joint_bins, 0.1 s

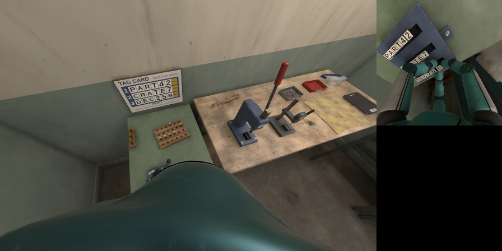R joints -55 -30 126 -5 -57 -171, 197 159 48, -1 1 -100, -68 -74 0, 11, tips 0 -14 152, 11 7 152, -12 7 152. Torso joints 813. Base. Camera 99 8 844, 53 7 -84, 12 -99 0

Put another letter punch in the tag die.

128 128 128 128 128 128 22 128 128 128 128 129 128 128 129 128 128 128 128 128
